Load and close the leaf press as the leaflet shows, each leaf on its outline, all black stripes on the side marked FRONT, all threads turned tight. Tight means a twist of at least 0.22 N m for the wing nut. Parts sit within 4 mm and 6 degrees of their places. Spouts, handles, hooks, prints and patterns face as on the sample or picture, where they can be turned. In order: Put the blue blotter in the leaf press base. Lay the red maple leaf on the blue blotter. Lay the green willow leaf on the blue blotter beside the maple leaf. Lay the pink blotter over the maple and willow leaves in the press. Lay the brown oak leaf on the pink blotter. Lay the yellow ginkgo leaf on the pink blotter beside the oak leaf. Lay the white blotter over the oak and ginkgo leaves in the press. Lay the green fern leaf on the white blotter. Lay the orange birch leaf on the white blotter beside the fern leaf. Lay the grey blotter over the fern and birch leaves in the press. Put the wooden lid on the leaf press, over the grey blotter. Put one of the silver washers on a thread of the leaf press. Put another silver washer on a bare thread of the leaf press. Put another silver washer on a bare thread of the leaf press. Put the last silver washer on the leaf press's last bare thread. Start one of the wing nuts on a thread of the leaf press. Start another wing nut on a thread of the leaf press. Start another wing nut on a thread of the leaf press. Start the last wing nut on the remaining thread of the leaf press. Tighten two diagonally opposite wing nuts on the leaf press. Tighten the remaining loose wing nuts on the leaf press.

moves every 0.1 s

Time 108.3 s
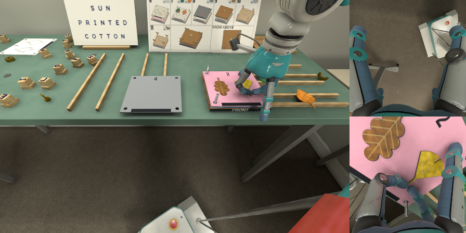C550 R549561327500600505600500501004t500491611i585500617m500509612r414500616e617481317 L398534238500600500561500579126t500586615i586500615m500415615r415500615e367452178 E470550

Rt500494500i509500493m500505500r493500495
Rt500497500i510500492r492500494
Rt500499500i506500495m500502500r494500495
Ri504500497
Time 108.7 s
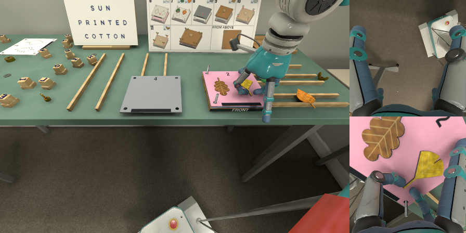C550 R549561327500600504600500501013t500486611i592500612m500513611r406500610e617481317 L398534238500600500561500579126t500586615i586500615m500415615r415500615e367452178 E470550

Rt500499500
Ri503500497r497500497
Ri502500498r497500497
Rt500501500
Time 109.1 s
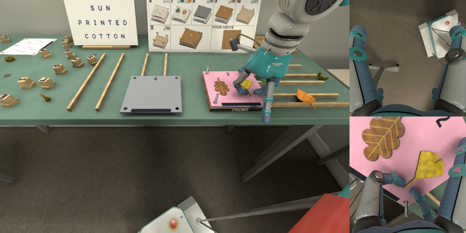C550 R549561327500600504600500501015t500486611i595500609m500514611r407500611e617481317 L398534238500600500561500579126t500586615i586500615m500415615r415500615e367452178 E470550

R500497500
R500491500
R501483500499500500500
R501474499498500500500
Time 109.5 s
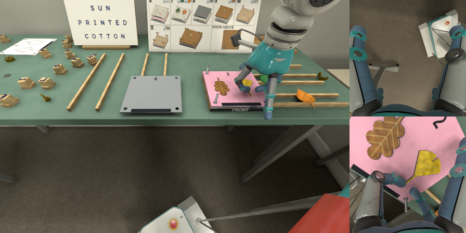C550 R549558328500600504600500501014t500487611i596500609m500514611r407500611e617479318 L398534238500600500561500579126t500586615i586500615m500415615r415500615e367452178 E470550

R500467499498500500500
R500466500498500500500
R500469500
R500477500499500500500
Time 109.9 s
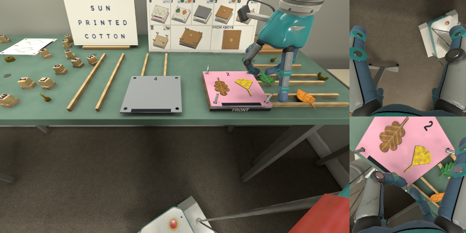C550 R549546328500600502600500502014t500487611i596500609m500514611r407500611e619470318 L398534238500600500561500579126t500586615i586500615m500415615r415500615e367452178 E470550

R500485500499500500500t500499500
hold
R500497500
hold
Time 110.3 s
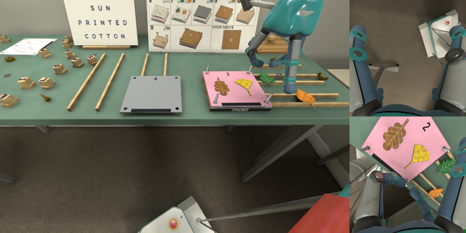C550 R549541327500600500600500502015t500486611i596500609m500514611r407500611e619468318 L398534238500600500561500579126t500586615i586500615m500415615r415500615e367452178 E470550

hold
B500500501
B497500509
B492500525
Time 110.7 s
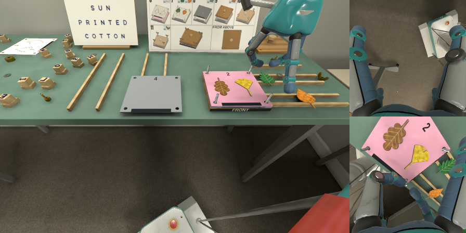C550 R549541328500600500600500502015t500486611i596500609m500514611r407500611e619468318 L398534238500600500561500579126t500586615i586500615m500415615r415500615e367452177 E470550

B487500543
R500498498 L501498496 B483501556
L500499498 B481502564
B480503571
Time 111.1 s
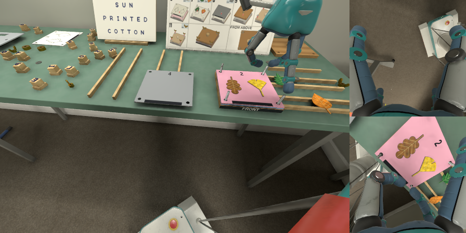C550 R549541328500600500600500502015t500486611i596500609m500514611r407500611e618468318 L398534237500600500561500579126t500586615i586500615m500415615r415500615e367452178 E470550

B481504571
B484505565
L500499500 B489507555
B494507537
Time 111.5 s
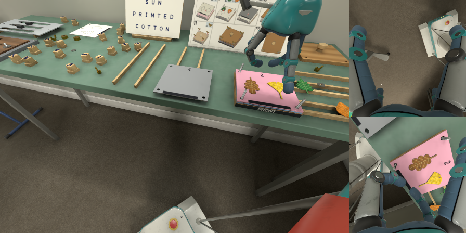C550 R549541328500600501600500502015t500486611i596500609m500514611r407500611e617468320 L398534237500600500561500579126t500586615i586500615m500415615r415500615e367452176 E470550

R500499500 B502508524
B512509521
B523509521
L498500502 B533508520
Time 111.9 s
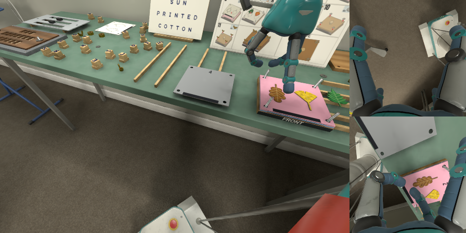C550 R549541328500600501600500502015t500486611i596500609m500514611r407500611e619468318 L398534237500600500561500579126t500586615i586500615m500415615r415500615e367452178 E470550

B543507528
B552508539
B558508547
B562508554
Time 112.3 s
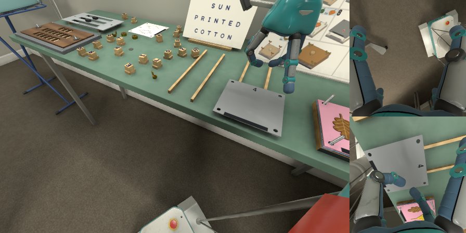C550 R549541328500600501600500502015t500486611i596500609m500514611r407500611e619468318 L398534237500600500561500579126t500586615i586500615m500415615r415500615e367452178 E470550

B565509557
B566510556
B564510555
R499499500 B560511551
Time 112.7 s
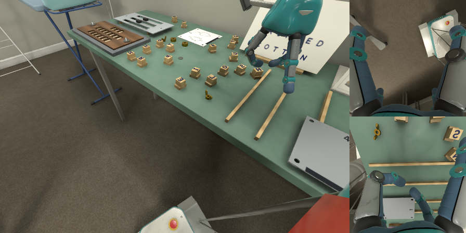C550 R549541327500600500600500502015t500486611i596500609m500514611r407500611e619468318 L398534237500600500561500579126t500586615i586500615m500415615r415500615e367452178 E470550

B555512542
L500499499 B548514532
R500499499 B538514523
B528515512
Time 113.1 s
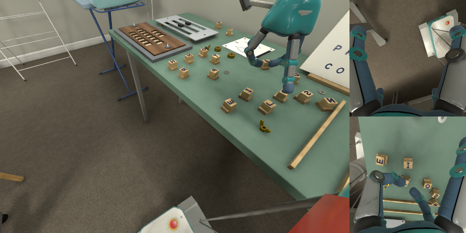C550 R549541327500600500600500502015t500486611i596500609m500514611r407500611e619468317 L398535237500600500561500579126t500586615i586500615m500415615r415500615e367452177 E470550

R503498497 L502498498 B517517499
hold
B500518477
R502498497 B501517482
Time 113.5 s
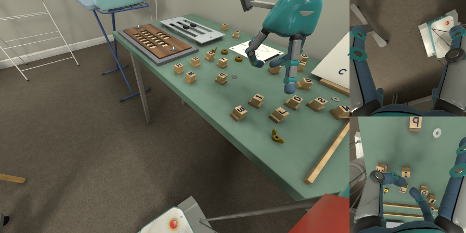C550 R549541327500600500600500502015t500486611i596500609m500514611r407500611e619468318 L398534238500600500561500579126t500586615i586500615m500415615r415500615e367452178 E470550

B504516477
B507516463
L500499502 B510515450
R502499499500501500500 B513514437
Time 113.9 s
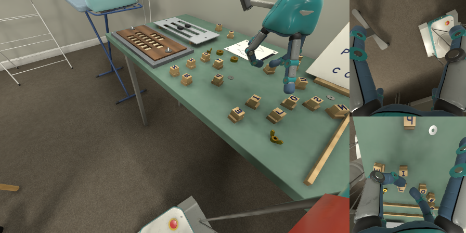C550 R549541327500600500600500502015t500486611i596500609m500514611r407500611e619468318 L398535238500600500561500579126t500586615i586500615m500415615r415500615e367452178 E470550

B516512426
B518511415
R501499500 L500499501 B520510404
L501499501 B522507400
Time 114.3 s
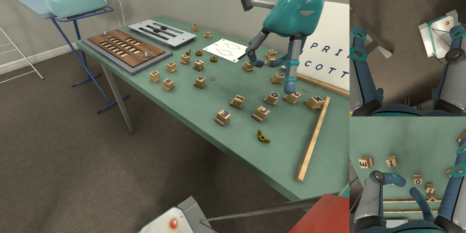C550 R549541327500600500600500501015t500486611i596500609m500514611r407500611e621468315 L398535238500600500561500579126t500586615i586500615m500415615r415500615e365452183 E470550

B523504397
L500499501500501500500 B524502393
B525500394
B527497400
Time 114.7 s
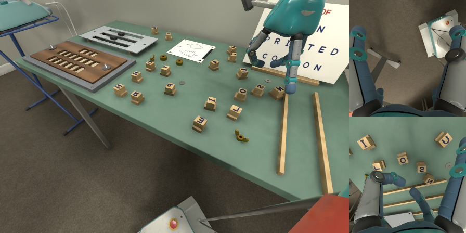C550 R550541327500600500600500501015t500486611i596500609m500514611r407500611e621467315 L398534238500600500562500579126t500586615i586500615m500415615r415500615e364452185 E470550

L501499501 B527494405
B527492409
R501499500 B527490420
B527488438
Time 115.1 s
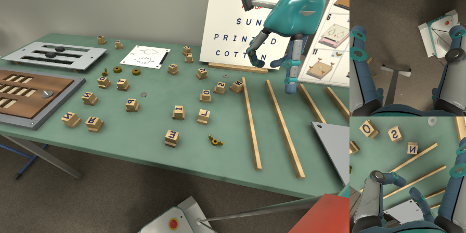C550 R550541327500600500600500501015t500486611i596500609m500514611r407500611e619467318 L398534238500600500562500579126t500586615i586500615m500415615r415500615e367453179 E470550

L500499500 B526486450
R499499500 L500499499 B523485453
L500499498500499500500 B521483459
R500499500 B519481467
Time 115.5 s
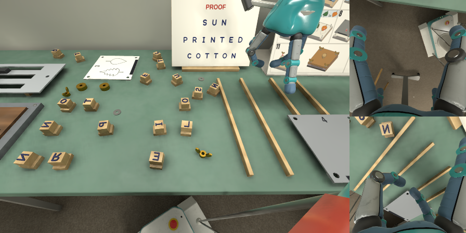C550 R549541327500600500600500501015t500486611i596500609m500514611r407500611e619468318 L398534238500600500561500579126t500586615i586500615m500415615r415500615e367452179 E470550

B516480472
B512479479
R500498499 B509478489
B507477498
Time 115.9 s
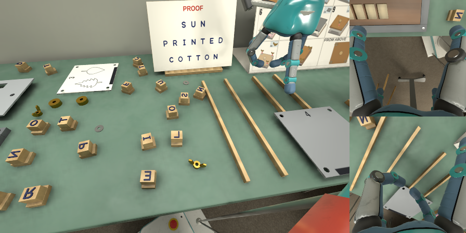C550 R549541327500600500600500501015t500486611i596500609m500514611r407500611e619467317 L398535238500600500561500579126t500586615i586500615m500415615r415500615e367452179 E470550

R500499500 B503476505
R500499499500499500500 L501498498
hold
hold
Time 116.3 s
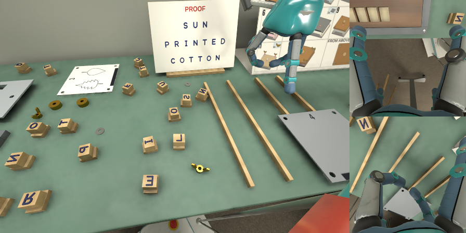C550 R549541327500600500600500502015t500486611i596500609m500514611r407500611e619468318 L398534238500600500561500579126t500586615i586500615m500415615r415500615e367452178 E470550

hold
hold
hold
hold
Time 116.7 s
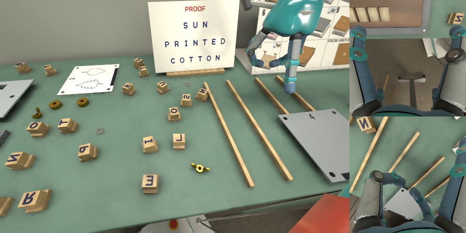C550 R549541327500600500600500502015t500486611i596500609m500514611r407500611e619468318 L398534238500600500561500579126t500586615i586500615m500415615r415500615e367452178 E470550

R491499500500506500500t500496500m500504500 Lt500502498i503500498m500497498r497500498 B500500500
R479500502500514500500t500489501m500511500 Lt500503497i503500497m500496497r496500497
R466502505499522500500 Li503500497
R459501502499529501500t500493500 L501499501
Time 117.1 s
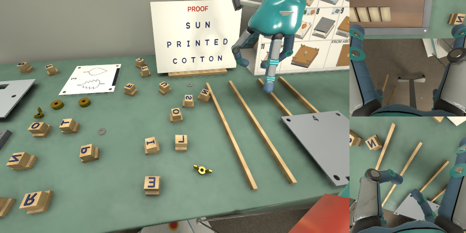C550 R541541328500600499598500483030t500478612i596500609m500521611r407500611e613475322 L398534238500600500561500579126t500589613i588500614m500412613r412500613e367452178 E470550

R453501501499534501500 L502498500
R446502504499537501500
R442503505499538501500
R442502504499539501500 L500499499
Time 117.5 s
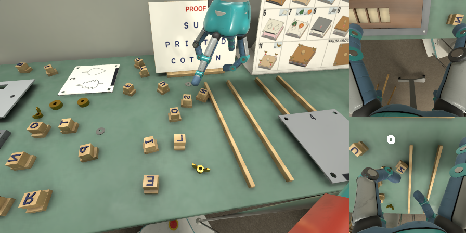C550 R518543330498600497576500435036t500475611i596500609m500525611r407500611e593489330 L398534238500600500561500579126t500589612i589500612m500411612r411500612e367452179 E470550

R442501503499539502500
R442501504500538502500 L500499497
R442502505500538502500 L500499498
R442502504500539502500
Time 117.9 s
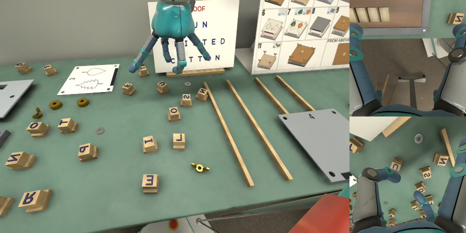C550 R493544331495600498529499404037t500475611i596500609m500525611r407500611e568498332 L398534238500600500561500579126t500589612i589500612m500411612r411500612e367452178 E470550

R442502504501539502500
R443502504501538503500
R443502504501538503500 L500499499
R445504504502538502500
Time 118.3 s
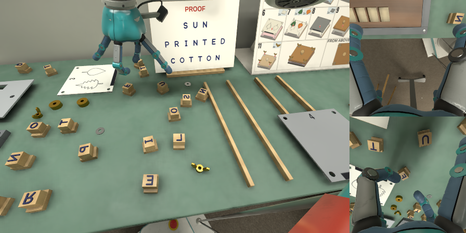C550 R467545333492600502472499404037t500475611i596500609m500525611r407500611e544500328 L398534238500600500561500579126t500589612i589500612m500411612r411500612e367452178 E470550

R452513503502533502500
R463523502501525502500
R480526502501514501500
R493523501501506501500
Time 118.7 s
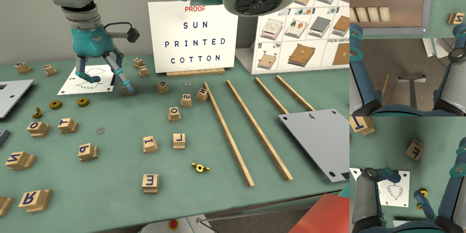C550 R451553334492600506439500421037t500475611i596500609m500525611r407500611e527501320 L398534238500600500561500579126t500589612i589500612m500411612r411500612e367452178 E470550

R499515500
R501507500
R501502500
R501501499
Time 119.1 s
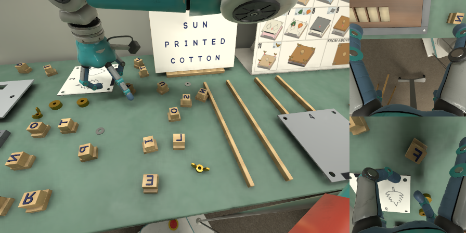C550 R451559334492599507437500422037t500475611i596500609m500525611r407500611e527503318 L398534238500600500561500579126t500589612i589500612m500411612r411500612e367452178 E470550

hold
hold
R500498500
hold
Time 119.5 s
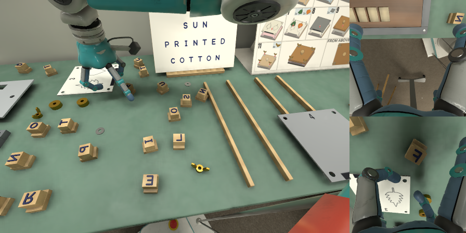C550 R451559334492599507437500422037t500475611i596500609m500525611r407500611e527503318 L398534238500600500561500579126t500589612i589500612m500411612r411500612e367452178 E470550

R500499499
R501505498
R501512497
R498514499
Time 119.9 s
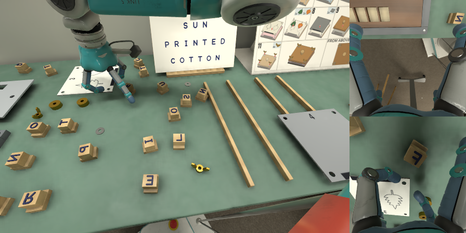C550 R451561334492599507437500422037t500475611i596500609m500525611r407500611e527504318 L398534238500600500561500579126t500589612i589500612m500411612r411500612e367452178 E470550

R496513502
R495510504
R495507504
hold
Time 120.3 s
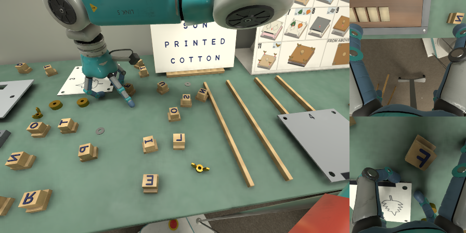C550 R449566335492600506437500422036t500475611i601500604m500525611r407500611e523503315 L398534238500600500561500579126t500589612i589500612m500411612r411500612e367452178 E470550

R500503501i496500504
Ri495500505
Ri494500506
Ri493500507
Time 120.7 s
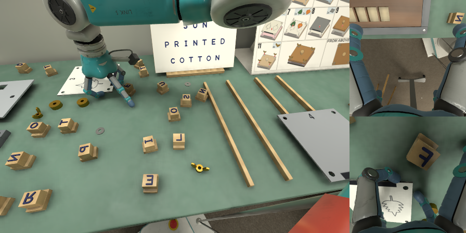C550 R448567335493600506437500422036t500475611i602500603m500524610r407500611e522503315 L398534238500600500561500579126t500589612i589500612m500411612r411500612e367452179 E470550

Ri492500508
R500503500t500504500m500497501
R500504500t500505500i494500506m500496501
Rm500496501
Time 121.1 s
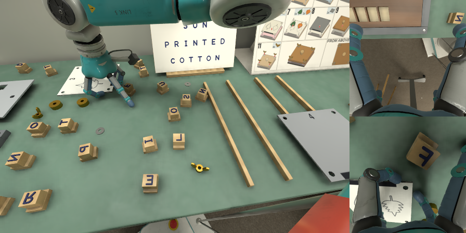C550 R448567335493600506437500422033t500477611i602500603m500523610r407500611e522503315 L398534238500600500561500579126t500589612i589500612m500411612r411500612e367452179 E470550

Rt500503501m500496501
R501504500t500502501i494500506m500496501
Rt500502501m500496501
Rt500503501m500496501
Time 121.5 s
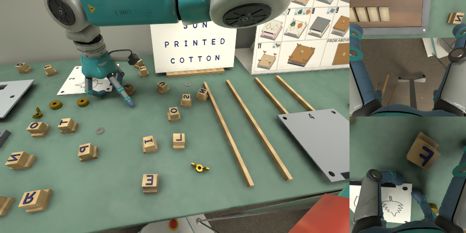C550 R448567335493600506437500422023t500482611i602500602m500518610r407500611e522503315 L398534238500600500561500579126t500589612i589500612m500411612r411500612e367452179 E470550

R501505500t500503501m500496501
Rt500503501m500496501
Rt500499500m500500501
R501505500t500501499m500497498r498500498
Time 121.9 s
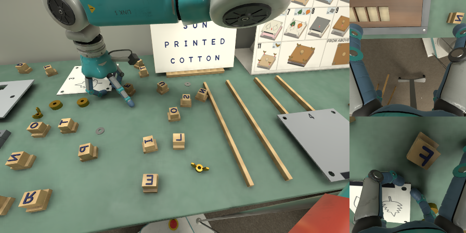C550 R448567335492600506437500422019t500483611i602500602m500515611r407500611e522503315 L398534238500600500561500579126t500589612i589500612m500411612r411500612e367452179 E470550

Rt500502498m500495497r501500501
R501504500r504500503
Rt500503499r505500504
Rr505500503
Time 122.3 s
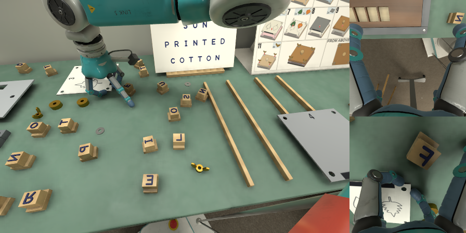C550 R448567335493600506437500422019t500483610i602500602m500515610r410500614e522503315 L398534238500600500561500579126t500589612i589500612m500411612r411500612e367452179 E470550

R501504500r505500503
hold
R501505500r506500504
hold
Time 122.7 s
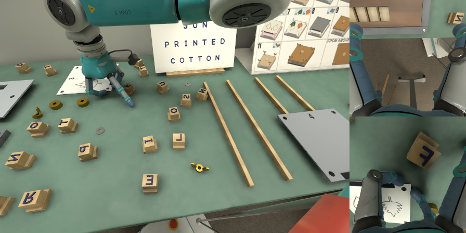C550 R448567335493600506437500422019t500483610i602500602m500515610r413500616e522503315 L398534238500600500561500579126t500589612i589500612m500411612r411500612e367452179 E470550

hold
R502500500
R502495500502500502500
R502489499503500503500
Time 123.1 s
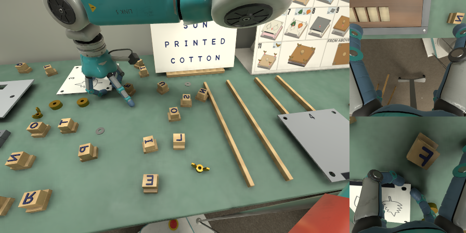C550 R448566335492599507437500422019t500483611i601500604m500515610r415500617e523503315 L398534238500600500561500579126t500589612i589500612m500411612r411500612e367452178 E470550

R503482498504500504500
R503476497504500505500t500504498i495500505m500494497r502500501
R503474496504500505500i495500504
R507477491501497501500i495500504
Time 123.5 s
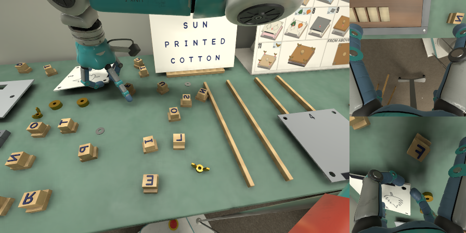C550 R449557334486598512437500422019t500483611i595500610m500515611r419500619e530504320 L398534238500600500561500579126t500589612i589500612m500411612r411500612e367452178 E470550

R511482485497495497500i495500504r501500501
R513487480496494495500i495500504r502500501
R514490477497493496500i495500504r501500500
R515492476497492496500i494500504r499500499
